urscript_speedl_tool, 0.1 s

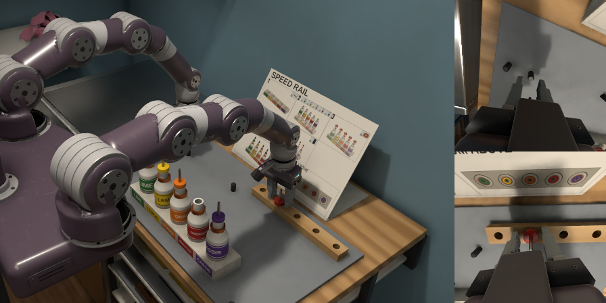R 182 903 1080, 6 100 6, 74 0 -67, 47. L -94 889 1328, -1 100 0, 74 1 -67, 32. Base. Camera 1806, 2 57 82, 100 -4 0

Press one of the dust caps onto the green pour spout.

speedl(in_tool([0.000, 0.000, 0.000, 0.00, 0.00, 0.00]), a=5) # right
rq_move(128) # right
speedl(in_tool([0.000, 0.000, 0.000, 0.00, 0.00, 0.00]), a=5) # left
rq_move(169) # left
set_base([0.000, 0.000, 0.00])
